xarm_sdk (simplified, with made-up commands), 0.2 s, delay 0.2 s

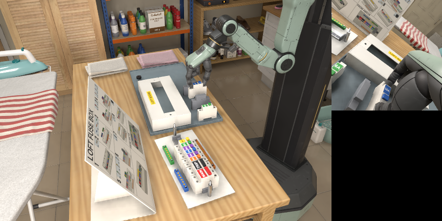R 478 -147 113, 1 0 -100, 92 -39 1, 22, tips 20 28 148, 20 85 150, 8 54 76, -13 50 68. Base. Camera 1196 627 735, -46 -66 -59, -80 60 -5
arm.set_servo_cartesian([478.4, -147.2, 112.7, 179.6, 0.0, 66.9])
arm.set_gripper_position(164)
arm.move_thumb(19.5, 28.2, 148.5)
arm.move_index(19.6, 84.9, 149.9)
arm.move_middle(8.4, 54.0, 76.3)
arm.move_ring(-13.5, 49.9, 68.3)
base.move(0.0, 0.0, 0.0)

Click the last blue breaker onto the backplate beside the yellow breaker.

arm.set_servo_cartesian([521.4, -114.8, 175.7, 180.0, 0.3, 67.6])
arm.set_gripper_position(51)
arm.move_thumb(21.6, 55.7, 140.5)
arm.move_index(24.4, 56.4, 141.4)
arm.move_middle(8.4, 54.1, 75.8)
arm.move_ring(-13.5, 51.1, 67.5)
